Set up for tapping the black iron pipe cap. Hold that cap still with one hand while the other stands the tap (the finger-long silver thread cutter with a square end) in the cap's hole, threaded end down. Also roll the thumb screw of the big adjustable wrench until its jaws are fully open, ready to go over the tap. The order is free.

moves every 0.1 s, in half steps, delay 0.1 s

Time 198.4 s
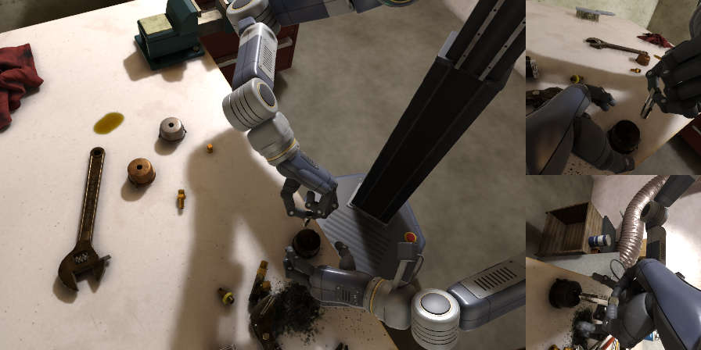C559 R532664324503577437600492495002t518533607i518556608m506545564r490542557l478541552e505641429 L537680316483562577598500521082t515502624i524405625m506405625r490460566l479461559e645649306

R505508491487502479500m500500501 L497524525
R505508491489502483500i501496498 L499518520
R504506494493500488500r499500501 L501510513
R504502499494500491500 L502506510
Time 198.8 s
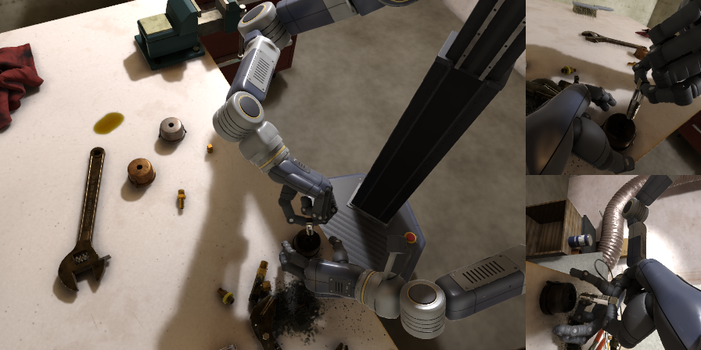C559 R533666322514570430597476495002t518533607i519556608m506544566r490542558l479541553e512648430 L536685321483562577598500522082t515502624i524405625m506405625r490460566l479461559e645651308

R504500499e500500500
hold
hold
Lt500496500i500504500m500504500
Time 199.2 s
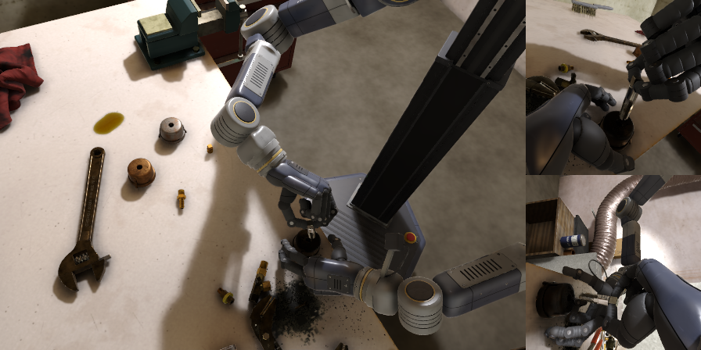C559 R533667321517567428596472496002t518534607i519556608m506544566r490542559l479541553e512649430 L536686322483562577598500522082t515502624i524405625m506405625r490460566l479461559e645652309

Lt500495500i500505500m500505500
Li500505500m500505500
L501498502t500496500i500505500m500505500
Lt500496500i500505500m500505500
